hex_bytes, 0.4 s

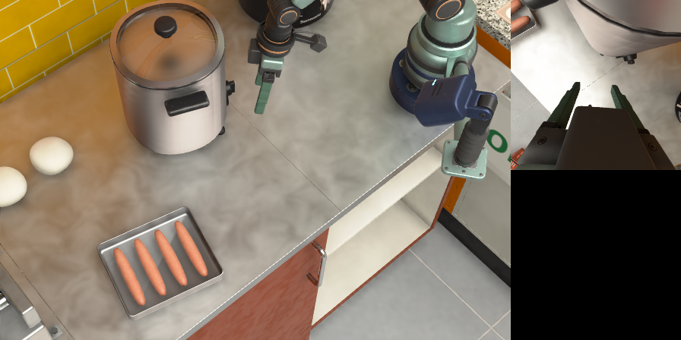R 23 1327 985, -16 99 -6, 2 6 100, 60. Camera 1471, 1 85 52, 100 -1 0

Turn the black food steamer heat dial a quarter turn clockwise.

8A3B3CA187CDA5158D400
